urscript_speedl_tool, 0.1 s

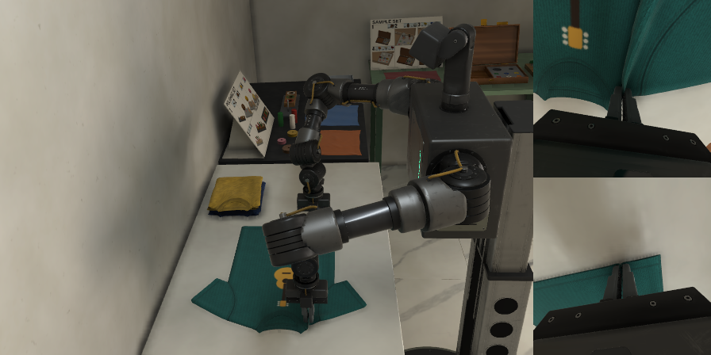R 78 1094 1532, 0 100 0, 99 0 -12, 5. L 27 1095 1095, 0 100 0, 99 0 -12, 5. Base. Camera 1112, -4 50 86, 100 8 0

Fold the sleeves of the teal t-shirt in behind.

speedl(in_tool([0.001, -0.013, -0.065, 0.00, 0.00, 0.00]), a=5) # right
rq_move(239) # right
speedl(in_tool([0.001, -0.014, -0.067, 0.00, 0.00, 0.00]), a=5) # left
rq_move(241) # left
set_base([0.000, 0.000, 0.00])
